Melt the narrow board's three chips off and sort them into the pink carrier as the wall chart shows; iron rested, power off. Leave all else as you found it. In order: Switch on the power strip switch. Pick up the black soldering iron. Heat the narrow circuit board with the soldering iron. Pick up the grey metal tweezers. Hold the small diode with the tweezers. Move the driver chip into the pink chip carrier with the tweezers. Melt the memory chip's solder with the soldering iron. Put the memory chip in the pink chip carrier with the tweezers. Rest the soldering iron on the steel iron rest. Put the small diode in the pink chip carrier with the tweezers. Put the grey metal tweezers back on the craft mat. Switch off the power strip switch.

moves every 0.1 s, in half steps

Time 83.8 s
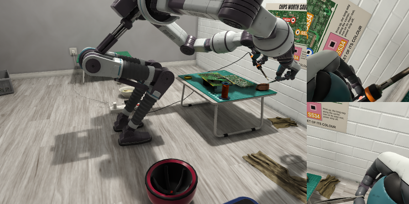C524 R675605557496593537598497520000t525548633i528565635m509556579e572509463 L678602648507587549402514489017t522462654i532424653m505424652e565579697

hold
hold
hold
hold
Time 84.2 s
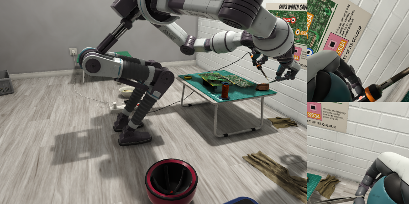C524 R675605557496593537598497520000t525548633i528565635m509556579e572509463 L678602648507587549402514489017t522462654i532424653m505424652e565579697

hold
hold
hold
hold
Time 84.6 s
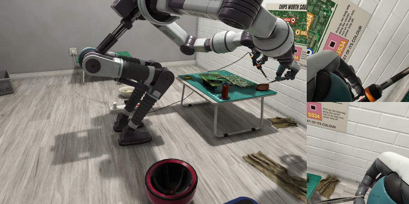C524 R675605557496593537598497520000t525548633i528565635m509556579e572509463 L678602648507587549402514489017t522462654i532424653m505424652e565579697

hold
hold
hold
hold
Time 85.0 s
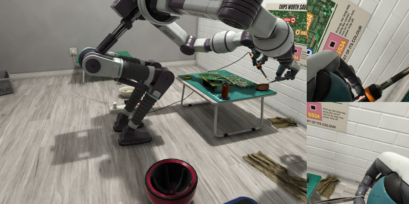C524 R675605557496593537598497520000t525548633i528565635m509556579e572509463 L678602648507587549402514489017t522462654i532424653m505424652e565579697

hold
hold
hold
hold
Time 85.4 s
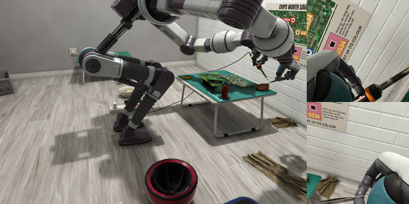C524 R675605557496593537598497520000t525548633i528565635m509556579e572509463 L678602648507587549402514489017t522462654i532424653m505424652e565579697

hold
hold
hold
hold
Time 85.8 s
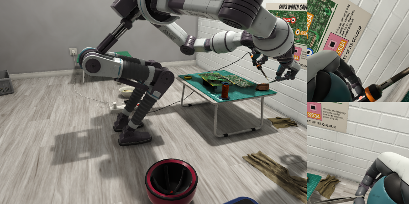C524 R675605557496593537598497520000t525548633i528565635m509556579e572509463 L678602648507587549402514489017t522462654i532424653m505424652e565579697

hold
hold
hold
hold
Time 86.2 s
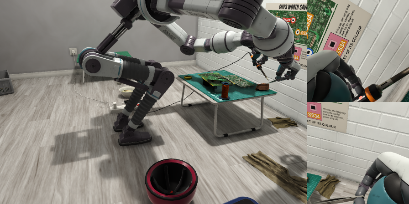C524 R675605557496593537598497520000t525548633i528565635m509556579e572509463 L678602648507587549402514489017t522462654i532424653m505424652e565579697

hold
hold
hold
hold
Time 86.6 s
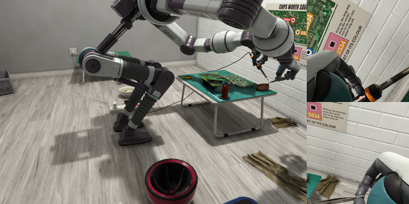C524 R675605557496593537598497520000t525548633i528565635m509556579e572509463 L678602648507587549402514489017t522462654i532424653m505424652e565579697

hold
Rt501507497
hold
hold
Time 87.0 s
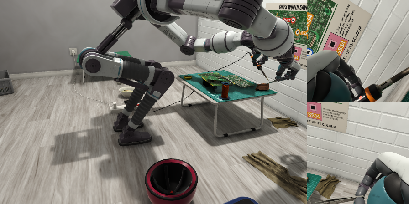C524 R675605557496593537598497520000t525548633i528565635m509556579e572509463 L678602648507587549402514489017t522462654i532424653m505424652e565579697

hold
hold
hold
hold
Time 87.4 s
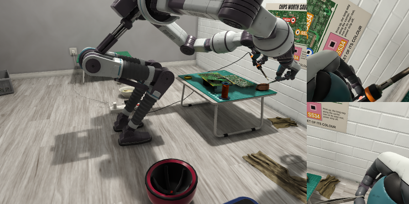C524 R675605557496593537598497520000t525548633i528565635m509556579e572509463 L678602648507587549402514489017t522462654i532424653m505424652e565579697

hold
hold
hold
hold
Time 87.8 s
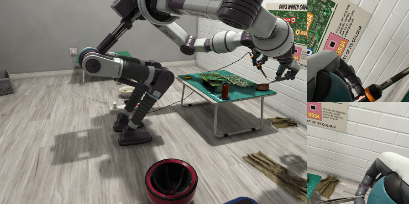C524 R675605557496593537598497520000t525548633i528565635m509556579e572509463 L678602648507587549402514489017t522462654i532424653m505424652e565579697

hold
hold
hold
hold
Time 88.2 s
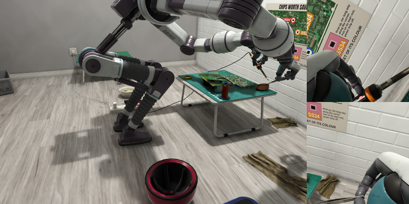C524 R675605557496593537598497520000t525548633i528565635m509556579e572509463 L678602648507587549402514489017t522462654i532424653m505424652e565579697

hold
hold
hold
hold
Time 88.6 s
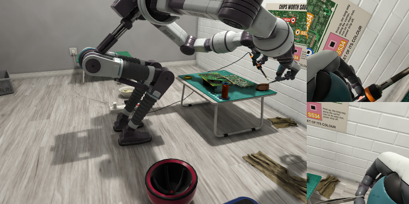C524 R675605557496593537598497520000t525548633i528565635m509556579e572509463 L678602648507587549402514489017t522462654i532424653m505424652e565579697

hold
hold
hold
hold
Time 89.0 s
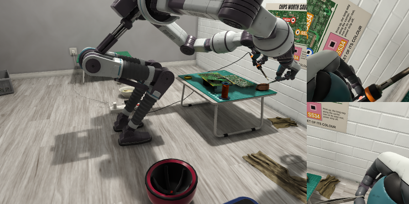C524 R675605557496593537598497520000t525548633i528565635m509556579e572509463 L678602648507587549402514489017t522462654i532424653m505424652e565579697

hold
hold
hold
hold
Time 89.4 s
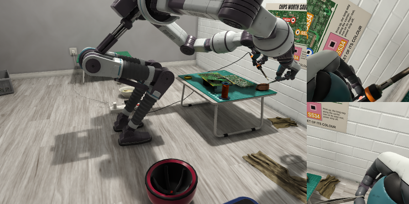C524 R675605557496593537598497520000t525548633i528565635m509556579e572509463 L678602648507587549402514489017t522462654i532424653m505424652e565579697

hold
hold
hold
hold
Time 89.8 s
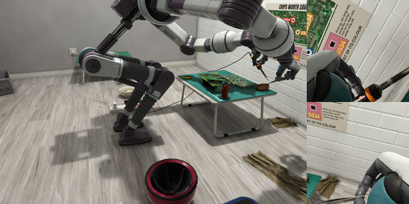C524 R675605557496593537598497520000t525548633i528565635m509556579e572509463 L678602648507587549402514489017t522462654i532424653m505424652e565579697

hold
hold
hold
hold
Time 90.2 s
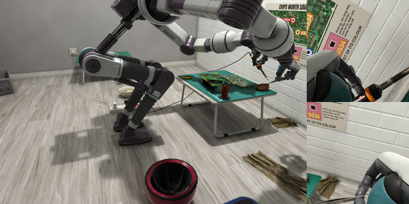C524 R675605557496593537598497520000t525548633i528565635m509556579e572509463 L678602648507587549402514489017t522462654i532424653m505424652e565579697

hold
hold
hold
hold
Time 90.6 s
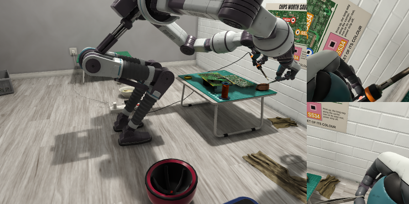C524 R675605557496593537598497520000t525548633i528565635m509556579e572509463 L678602648507587549402514489017t522462654i532424653m505424652e565579697

hold
hold
hold
hold
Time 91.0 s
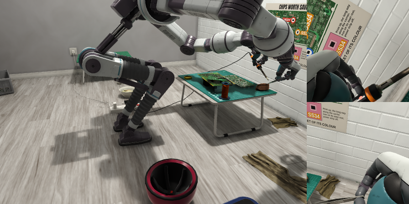C524 R675605557496593537598497520000t525548633i528565635m509556579e572509463 L678602648507587549402514489017t522462654i532424653m505424652e565579697

hold
hold
hold
hold
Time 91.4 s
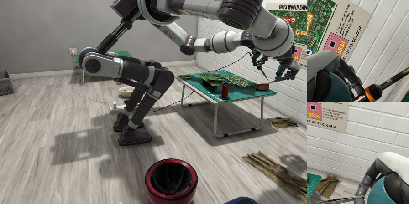C524 R675605557496593537598497520000t525548633i528565635m509556579e572509463 L678602648507587549402514489017t522462654i532424653m505424652e565579697

hold
hold
hold
hold
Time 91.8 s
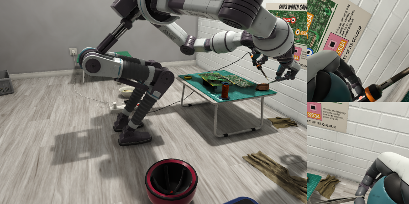C524 R675605557496593537598497520000t525548633i528565635m509556579e572509463 L678602648507587549402514489017t522462654i532424653m505424652e565579697

hold
hold
hold
hold
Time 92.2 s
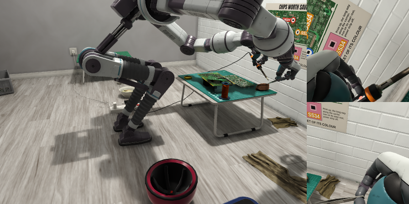C524 R675605557496593537598497520000t525548633i528565635m509556579e572509463 L678602648507587549402514489017t522462654i532424653m505424652e565579697

hold
hold
hold
hold
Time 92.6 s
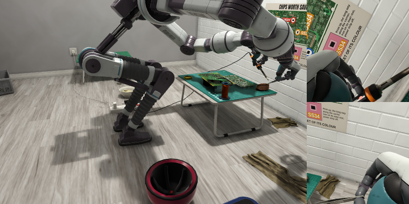C524 R675605557496593537598497520000t525548633i528565635m509556579e572509463 L678602648507587549402514489017t522462654i532424653m505424652e565579697

hold
hold
hold
hold
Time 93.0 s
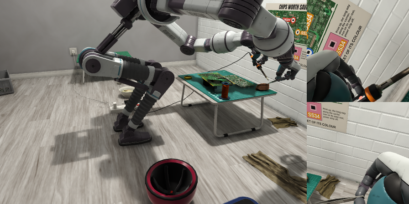C524 R675605557496593537598497520000t525548633i528565635m509556579e572509463 L678602648507587549402514489017t522462654i532424653m505424652e565579697

hold
hold
hold
hold
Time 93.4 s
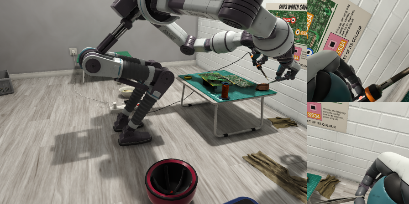C524 R675605557496593537598497520000t525548633i528565635m509556579e572509463 L678602648507587549402514489017t522462654i532424653m505424652e565579697

hold
hold
hold
hold
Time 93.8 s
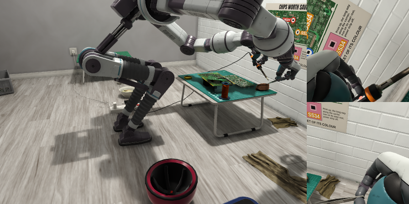C524 R675605557496593537598497520000t525548633i528565635m509556579e572509463 L678602648507587549402514489017t522462654i532424653m505424652e565579697

hold
hold
hold
hold
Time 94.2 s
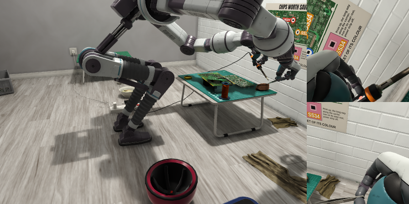C524 R675605557496593537598497520000t525548633i528565635m509556579e572509463 L678602648507587549402514489017t522462654i532424653m505424652e565579697

hold
hold
hold
hold
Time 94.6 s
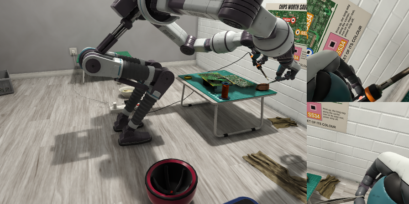C524 R675605557496593537598497520000t525548633i528565635m509556579e572509463 L678602648507587549402514489017t522462654i532424653m505424652e565579697

hold
hold
hold
hold
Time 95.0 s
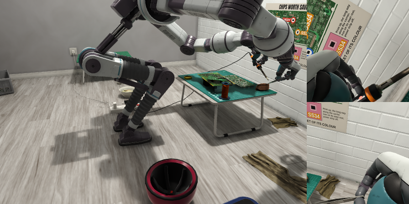C524 R675605557496593537598497520000t525548633i528565635m509556579e572509463 L678602648507587549402514489017t522462654i532424653m505424652e565579697

hold
hold
hold
hold
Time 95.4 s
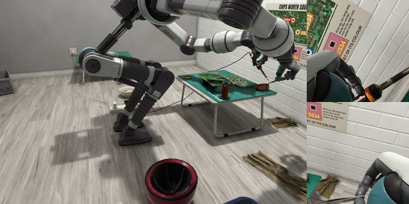C524 R675605557496593537598497520000t525548633i528565635m509556579e572509463 L678602648507587549402514489017t522462654i532424653m505424652e565579697

hold
hold
hold
hold
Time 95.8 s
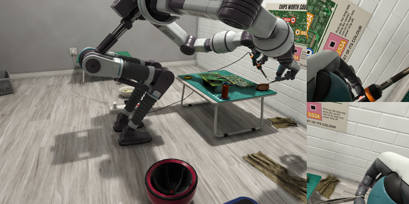C524 R675605557496593537598497520000t525548633i528565635m509556579e572509463 L678602648507587549402514489017t522462654i532424653m505424652e565579697

hold
hold
hold
hold
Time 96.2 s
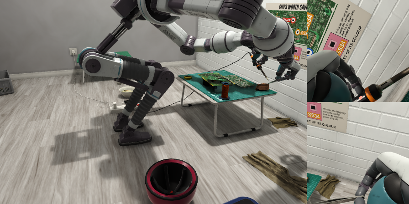C524 R675605557496593537598497520000t525548633i528565635m509556579e572509463 L678602648507587549402514489017t522462654i532424653m505424652e565579697

hold
hold
hold
hold
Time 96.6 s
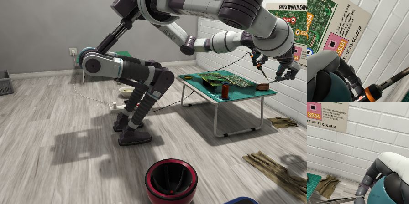C524 R675605557496593537598497520000t525548633i528565635m509556579e572509463 L678602648507587549402514489017t522462654i532424653m505424652e565579697

hold
hold
hold
hold
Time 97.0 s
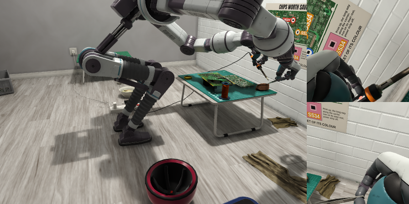C524 R675605557496593537598497520000t525548633i528565635m509556579e572509463 L678602648507587549402514489017t522462654i532424653m505424652e565579697

hold
hold
hold
hold
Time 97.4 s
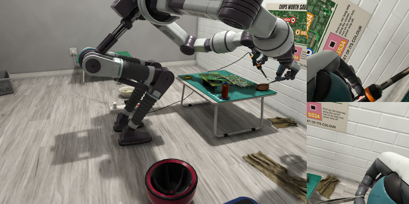C524 R675605557496593537598497520000t525548633i528565635m509556579e572509463 L678602648507587549402514489017t522462654i532424653m505424652e565579697

hold
hold
hold
hold
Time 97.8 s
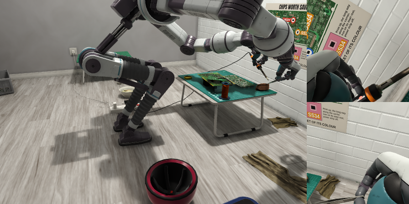C524 R675605557496593537598497520000t525548633i528565635m509556579e572509463 L678602648507587549402514489017t522462654i532424653m505424652e565579697

hold
hold
hold
hold
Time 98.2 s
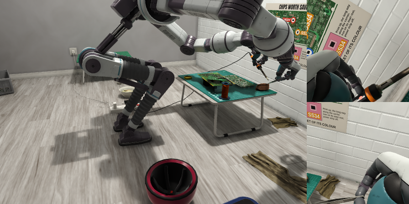C524 R675605557496593537598497520000t525548633i528565635m509556579e572509463 L678602648507587549402514489017t522462654i532424653m505424652e565579697

hold
hold
hold
hold
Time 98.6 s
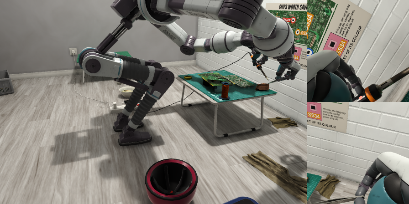C524 R675605557496593537598497520000t525548633i528565635m509556579e572509463 L678602648507587549402514489017t522462654i532424653m505424652e565579697

hold
hold
hold
hold
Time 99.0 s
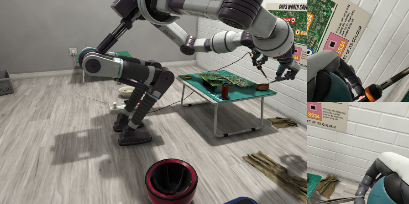C524 R675605557496593537598497520000t525548633i528565635m509556579e572509463 L678602648507587549402514489017t522462654i532424653m505424652e565579697

hold
hold
hold
hold
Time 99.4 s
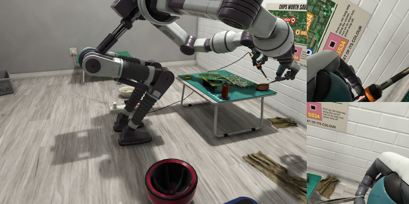C524 R675605557496593537598497520000t525548633i528565635m509556579e572509463 L678602648507587549402514489017t522462654i532424653m505424652e565579697

hold
hold
hold
hold
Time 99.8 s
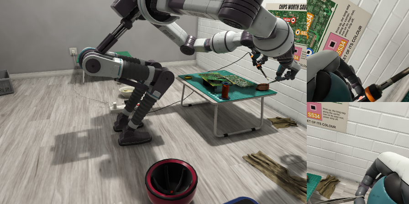C524 R675605557496593537598497520000t525548633i528565635m509556579e572509463 L678602648507587549402514489017t522462654i532424653m505424652e565579697

hold
Rt500507496
hold
hold
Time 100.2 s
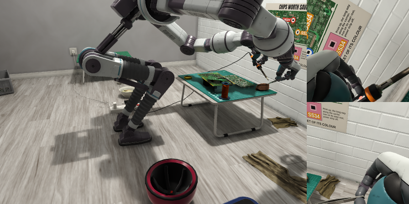C524 R675605557496593537598497520000t524548633i528565635m509556579e572509463 L678602648507587549402514489017t522462654i532424653m505424652e565579697

hold
hold
hold
hold
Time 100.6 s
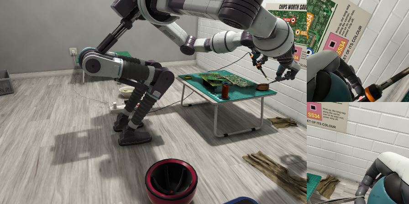C524 R675605557496593537598497520000t524548633i528565635m509556579e572509463 L678602648507587549402514489017t522462654i532424653m505424652e565579697

hold
hold
hold
hold
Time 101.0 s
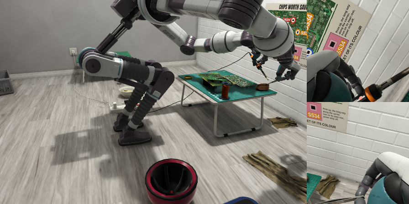C524 R675605557496593537598497520000t524548633i528565635m509556579e572509463 L678602648507587549402514489017t522462654i532424653m505424652e565579697

hold
hold
hold
hold
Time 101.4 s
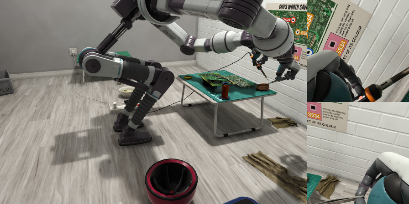C524 R675605557496593537598497520000t524548633i528565635m509556579e572509463 L678602648507587549402514489017t522462654i532424653m505424652e565579697

hold
hold
hold
hold
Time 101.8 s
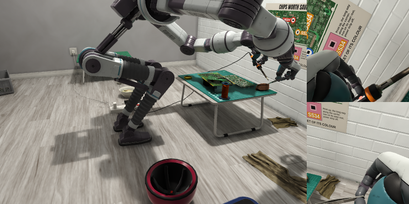C524 R675605557496593537598497520000t524548633i528565635m509556579e572509463 L678602648507587549402514489017t522462654i532424653m505424652e565579697

hold
hold
hold
hold
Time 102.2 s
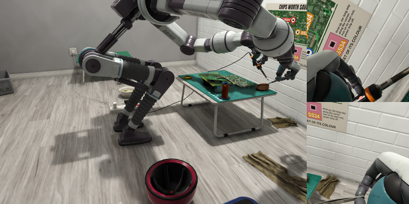C524 R675605557496593537598497520000t524548633i528565635m509556579e572509463 L678602648507587549402514489017t522462654i532424653m505424652e565579697

hold
hold
hold
hold
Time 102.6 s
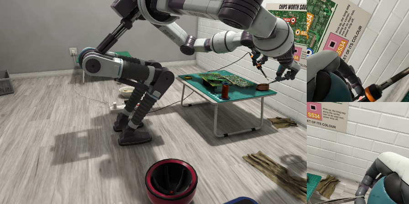C524 R675605557496593537598497520000t524548633i528565635m509556579e572509463 L678602648507587549402514489017t522462654i532424653m505424652e565579697

hold
hold
hold
hold
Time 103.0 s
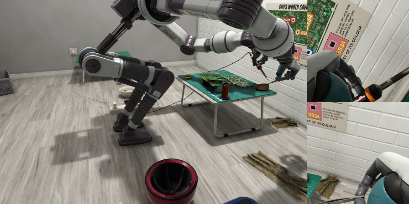C524 R675605557496593537598497520000t524548633i528565635m509556579e572509463 L678602648507587549402514489017t522462654i532424653m505424652e565579697

hold
hold
hold
hold
